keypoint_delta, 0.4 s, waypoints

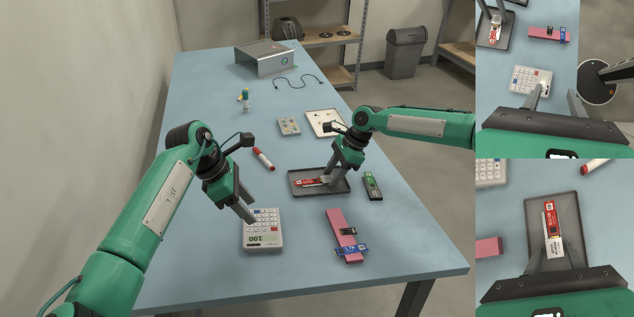R 225 661 770, -43 90 -4, -8 1 100, 47. L -18 523 521, 49 87 -2, 1 -3 -100, 52. Camera 682, -5 59 80, 100 8 0

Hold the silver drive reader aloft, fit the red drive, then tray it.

R517446479 L500500500500500500500500500
